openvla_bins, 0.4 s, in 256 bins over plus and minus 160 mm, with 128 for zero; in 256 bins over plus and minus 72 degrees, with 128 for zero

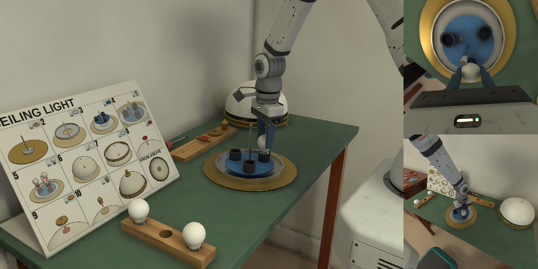R 186 20 1082, 1 93 36, -32 -34 88, 42. Base. Camera 497, -1 -93 -37

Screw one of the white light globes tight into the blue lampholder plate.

128 128 129 128 205 158 131 128 128 128
